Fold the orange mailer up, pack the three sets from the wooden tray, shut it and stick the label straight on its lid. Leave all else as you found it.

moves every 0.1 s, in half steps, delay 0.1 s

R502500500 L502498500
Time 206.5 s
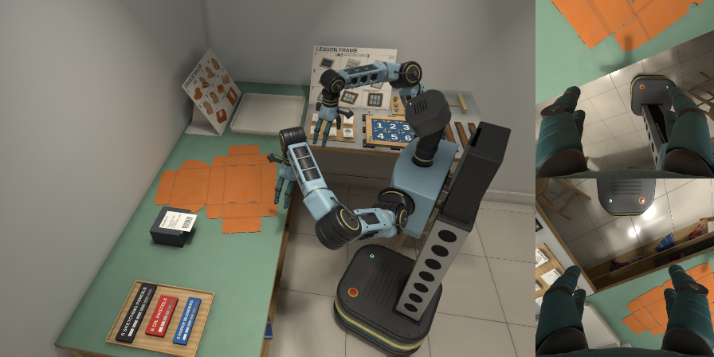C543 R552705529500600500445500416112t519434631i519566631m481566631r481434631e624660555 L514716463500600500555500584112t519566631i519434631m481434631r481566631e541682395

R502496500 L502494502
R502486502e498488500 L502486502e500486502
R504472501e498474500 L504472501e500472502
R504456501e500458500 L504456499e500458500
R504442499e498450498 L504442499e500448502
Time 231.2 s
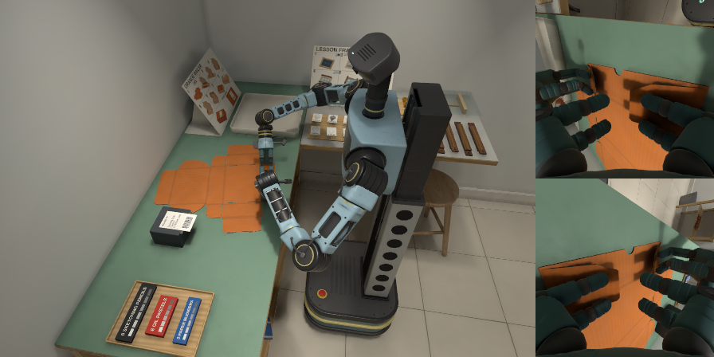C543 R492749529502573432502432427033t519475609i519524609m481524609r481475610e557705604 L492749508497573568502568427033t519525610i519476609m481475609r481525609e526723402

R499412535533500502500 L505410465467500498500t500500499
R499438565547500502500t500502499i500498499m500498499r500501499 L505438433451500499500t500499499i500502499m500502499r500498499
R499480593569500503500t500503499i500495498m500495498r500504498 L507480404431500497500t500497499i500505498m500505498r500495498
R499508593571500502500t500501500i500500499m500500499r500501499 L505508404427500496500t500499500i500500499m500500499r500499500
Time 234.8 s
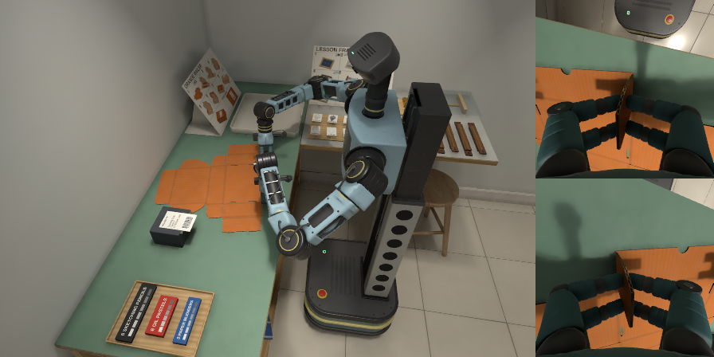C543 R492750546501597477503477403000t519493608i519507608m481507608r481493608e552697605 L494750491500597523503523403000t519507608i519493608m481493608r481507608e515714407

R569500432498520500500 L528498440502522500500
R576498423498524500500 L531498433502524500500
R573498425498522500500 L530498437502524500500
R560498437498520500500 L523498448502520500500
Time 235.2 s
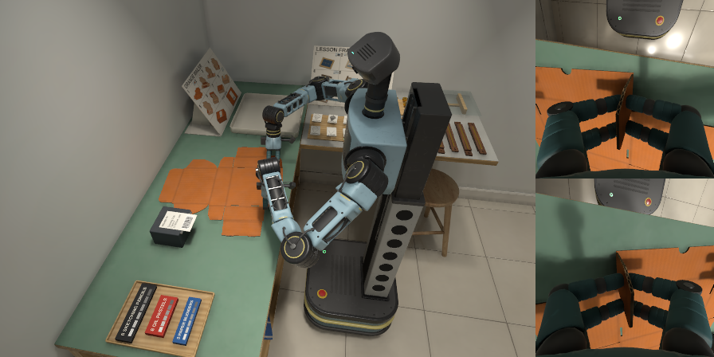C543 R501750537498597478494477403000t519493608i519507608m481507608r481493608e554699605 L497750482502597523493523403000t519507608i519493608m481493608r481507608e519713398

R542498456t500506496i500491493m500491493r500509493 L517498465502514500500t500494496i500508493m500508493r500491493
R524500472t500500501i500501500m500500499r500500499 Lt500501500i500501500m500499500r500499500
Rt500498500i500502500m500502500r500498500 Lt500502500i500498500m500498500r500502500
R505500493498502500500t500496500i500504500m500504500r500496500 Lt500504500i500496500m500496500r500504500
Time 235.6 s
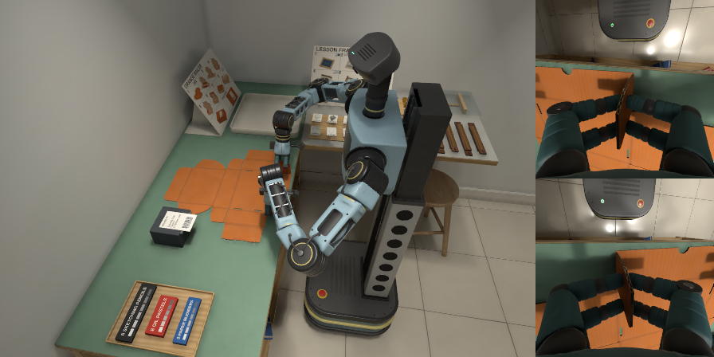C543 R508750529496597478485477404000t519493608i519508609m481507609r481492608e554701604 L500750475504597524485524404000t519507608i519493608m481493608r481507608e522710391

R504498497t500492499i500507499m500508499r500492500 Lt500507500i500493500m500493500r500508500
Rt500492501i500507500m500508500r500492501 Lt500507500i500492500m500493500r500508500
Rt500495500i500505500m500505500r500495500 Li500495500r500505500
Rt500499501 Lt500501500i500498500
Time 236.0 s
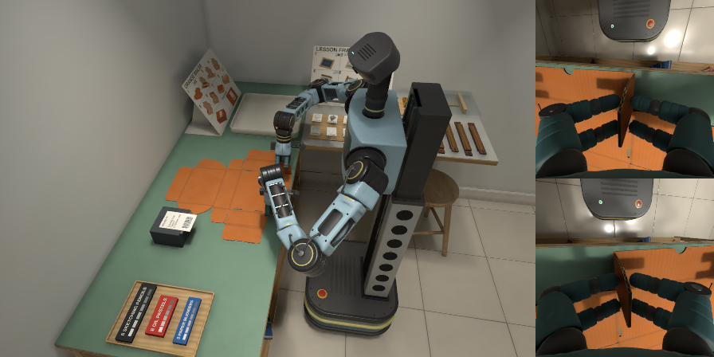C543 R509750528496597477485477404013t519485608i519514609m481514608r481486609e554701604 L500750475504597524484524404012t519515608i519486609m481486609r481514609e523710391

R500482502t500492501i500509501m500509501r500491501 L500482498t500509501i500491501m500491501r500509501
R501448504 L499448496
R488426514496500501500t500493500 L484426490502500500500
R468426531490500501500r500497500 L461426481508500499500
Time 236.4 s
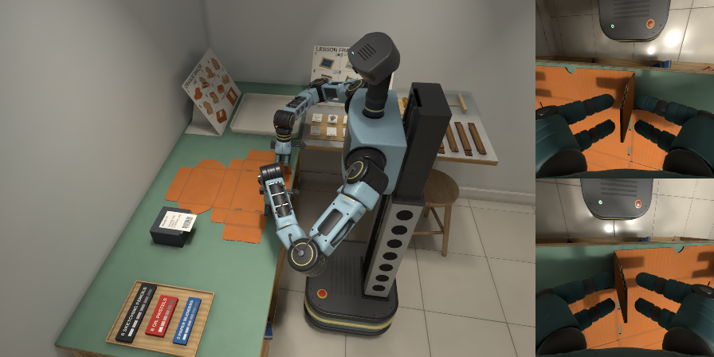C543 R509748528496597477485476404027t519478609i519521609m481522609r481478609e554700604 L500747475504597524484524404027t519522609i519479609m481479609r481522609e522709391

R444442546484500502500t500499500 L434442473516500498500
R427462556478500503500 L413462468522500497500m500499500
R416476562476500503500 L402478465524500497500
R412486565476500503500 L396486464524500497500
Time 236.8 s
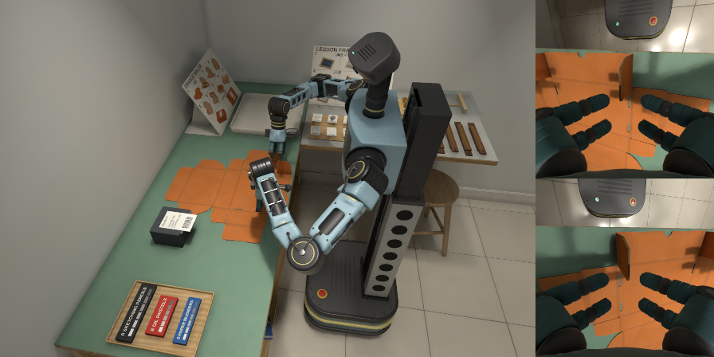C543 R502738534495595470485470406033t519475609i519524610m481525610r481475610e555696607 L491737472505595530485531406033t519525609i519476610m481476610r481525609e521705389

R410496563478500505500 L394498466522500497500
R409510557482500504500 L395510474518500500500
R409528545 L399528484
R410544535e453514468 L404544495
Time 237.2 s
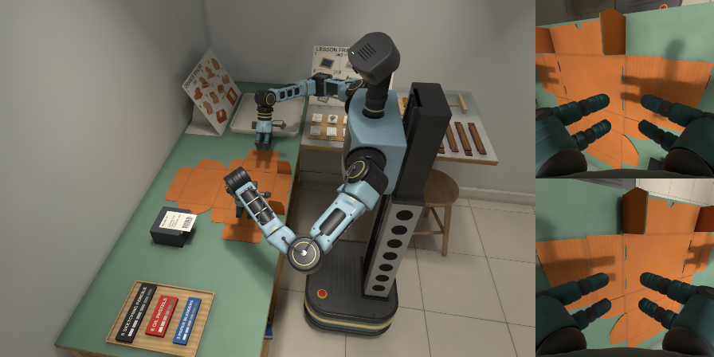C543 R487736544494591458486458410033t519475609i519524610m481525610r481475609e555696607 L474736467508591542485542411033t519525609i519476610m481475610r481525609e520704389

R411556526502502502500 L407556503
R412562522 L410562506496498503500
R414564518 L412564508
R414564518506500501500 L412566508494500503500
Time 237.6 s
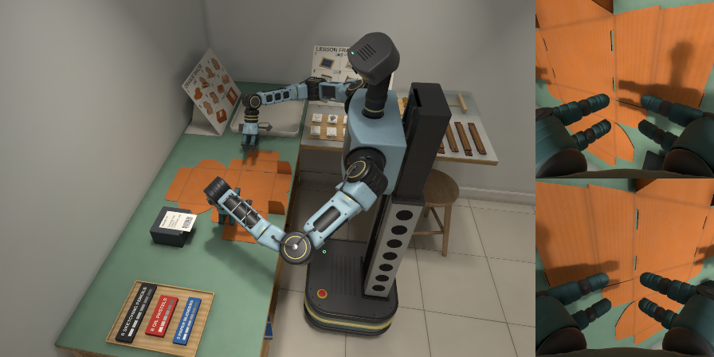C543 R473744549494590456486456411033t519475609i519524610m481525610r481475609e547698601 L459744467508589544485545412033t519525609i519476610m481475610r481525609e515706397

R427554514 L428556506
R455536508 L454536504496500503500
hold
hold
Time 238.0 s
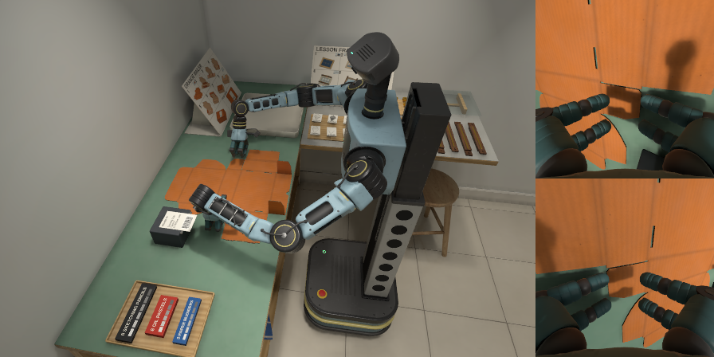C543 R460753552494590458486457411033t519475609i519524610m481525610r481475609e539700593 L446753468508590542485543411033t519525609i519476610m481475610r481525609e510707407

hold
hold
R500500500
hold
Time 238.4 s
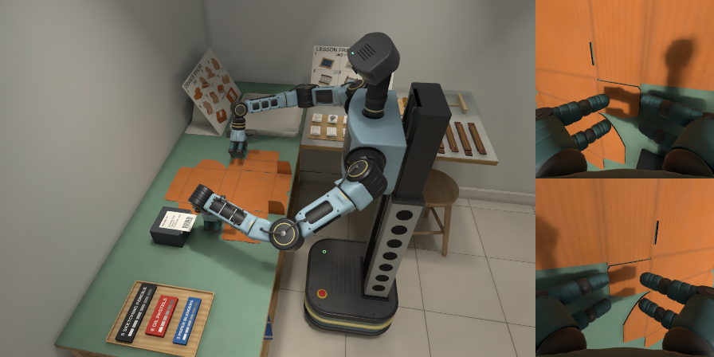C543 R460754552494591459486458410033t519475609i519524610m481525610r481475609e538701592 L446754468507591542485542411033t519525609i519476610m481475610r481525609e509707408

L502498500
R502506500 L502506502
R500520502500502500500 L500520502500498502500
R498526498 L501526508
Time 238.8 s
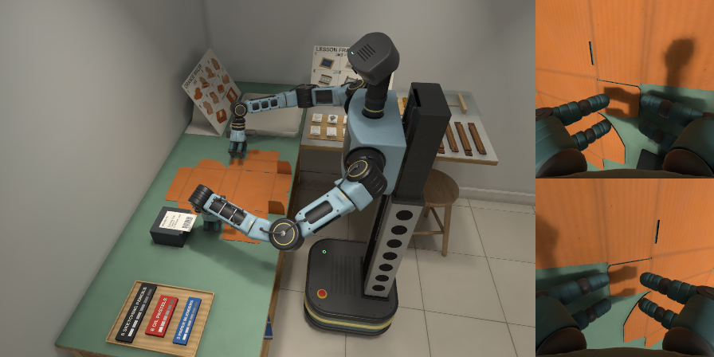C543 R459754552493591459486458410033t519475609i519524610m481525610r481475609e538701592 L446754468507591542485542411033t519525609i519476610m481475610r481525609e509707408

R499522490 L502520516
R497512480 L505510522
R499504478 L505502522
R500496482498500500500 L506496517
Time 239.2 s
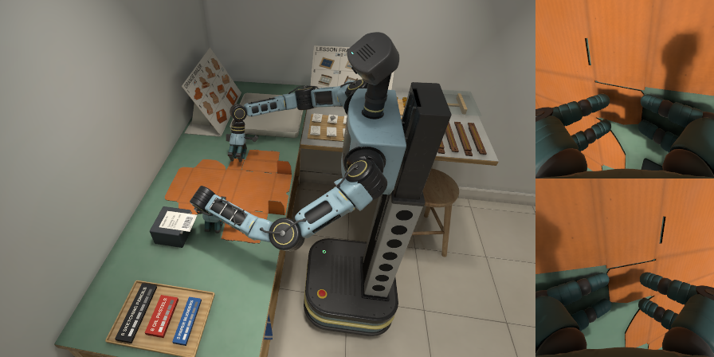C543 R459758551493591459485458410033t519475609i519524610m481525610r481475609e537702591 L446757470506591542486542410033t519525609i519476610m481475610r481525609e509708410

R500490486 L504490516
R500480486496500501500 L504482516502500500500
R500468484i500500499m500499499 L504468518504500499500i500500499m500501499
R501454478494500503500t500504498i500497498m500496498r500505497 L507454521506500499500t500496498i500503498m500504498r500495497
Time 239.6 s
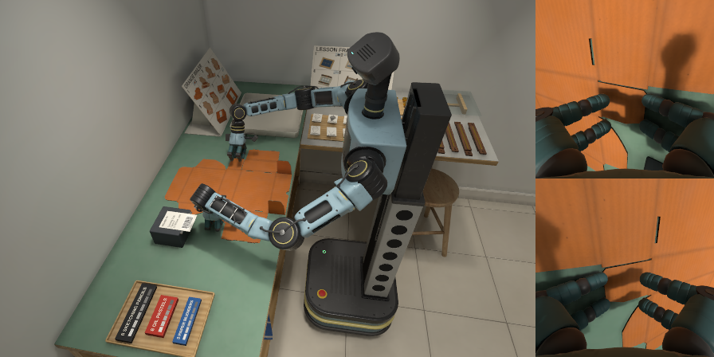C543 R458756550493591459485458410035t519473611i519524610m481525610r481474611e537702590 L446756471506591541486542410035t519527611i519476610m481475610r481526611e509708410

R500448472492500503500i500495498m500495498r500506497 L508448527508500499500i500505498m500505498r500494497
R499448462 L509448535508500499500
R496452454492500501500i500498499 L510452545508500499500m500502499
R495458446492500501500 L511458553508500499500
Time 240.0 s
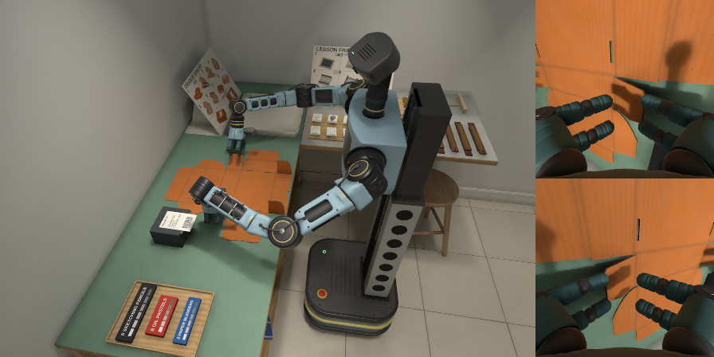C543 R458747548492590457485456411029t519476609i519520608m481520608r481476609e537700591 L446747473507590543486544411028t519524609i519480608m481480608r481524609e508706410

R494464440490500501500t500503500r500504499 L512464557508500499500t500497500r500496499
R494472438490500501500t500501500i500501500m500501500r500502500e479494481 L512474561508500499500t500499500i500499500m500499500r500498500
R493480434490500501500t500499501i500502501m500502501r500500501e481496478 L513480565510500499500t500501501i500498501m500498501r500500501
R493490434490500501500r500498501 L513490565512500498500i500497501m500497501r500502501
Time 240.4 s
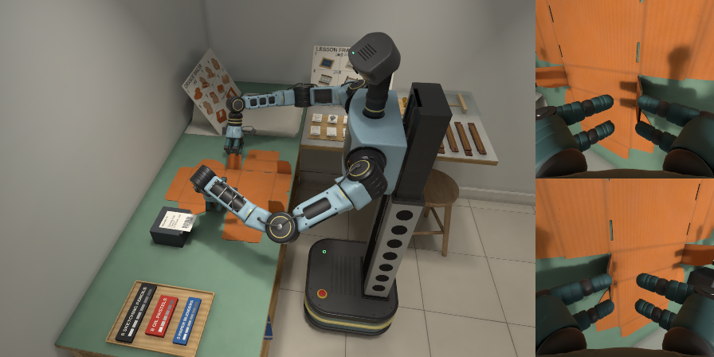C543 R457741540492588453486453413025t519479607i519520607m481520608r481479607e534698589 L448741482507588546486547413025t519521607i519480608m481480607r481521607e506704413

R493498434486500502500i500502501m500502501 L511498563514500498500
R494508438482500502500t500497502i500502501m500502501 L510508559518500498500t500503502m500498501
R495516446480500503500r500497502 L509516553520500497500i500498501r500503502
R496526454478500505500 L508526545522498497500
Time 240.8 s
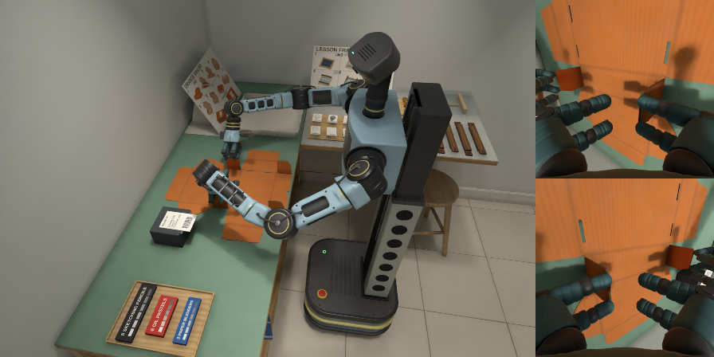C543 R455740530492585447486447417028t519479607i519522609m481522609r481479607e532699585 L449740492508585553486553416027t519521607i519478609m481477608r481521607e506705418

R497536464478500505500m500501500 L507536535522500497500
R496540470480500505500t500500501i500498500m500498500r500500501 L506540527520500497500t500500501i500503500m500502500r500500501
R499538480482502502500t500499500i500501500m500501500r500499500 L507538519518500498500t500501500i500499500m500499500r500501500
R502536486482502502500r500499500 L506536513518498498500i500499500
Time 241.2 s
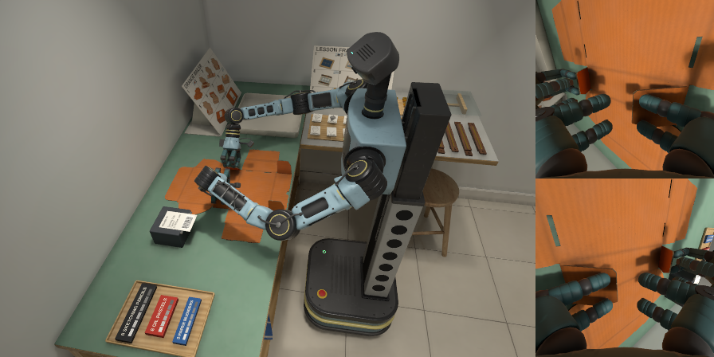C543 R454745524490578438488438423029t519477609i519522609m481522609r481477609e532703583 L450745498510578561487562423029t519523609i519478609m481478609r481523609e507709420

R503536490484500502500i500502500m500502500r500498500 L505536507516498498500
R501532494486500504500t500498501i500502501 L503532504514500498500e508514501
R501526496488500504500 L502528502512500498500e504510501
R502520500 L502520500
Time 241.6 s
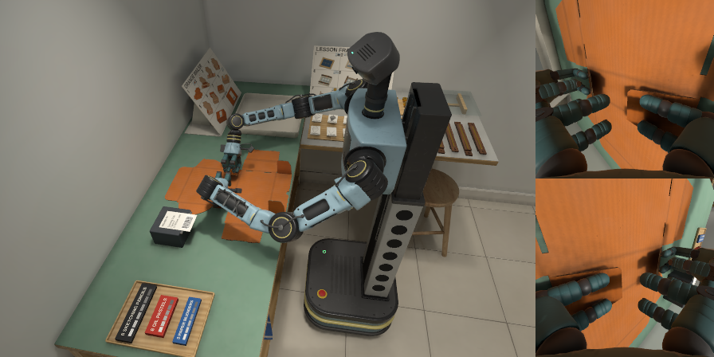C543 R454750522489573432488431428033t519476609i519524609m481524609r481476609e534707581 L450750499511573568489569428031t519524609i519476609m481476609r481524609e509713421

R502512500496500501500 L502512500
R502506500 L502506500
hold
hold
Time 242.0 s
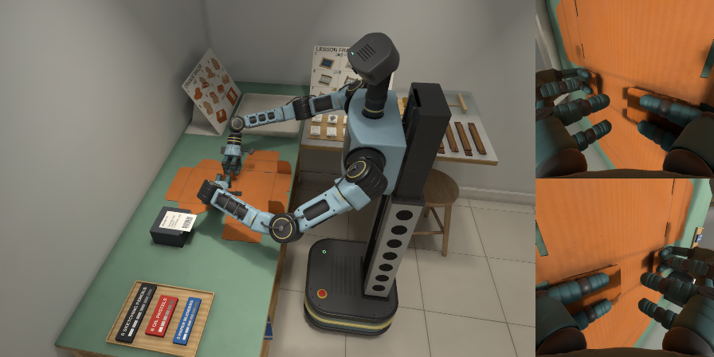C543 R454753522489571430488429430034t519475609i519525610m481524609r481476609e534709581 L450753499511571570489570430032t519524609i519476609m481476609r481524609e510714421

L502500500
hold
hold
hold
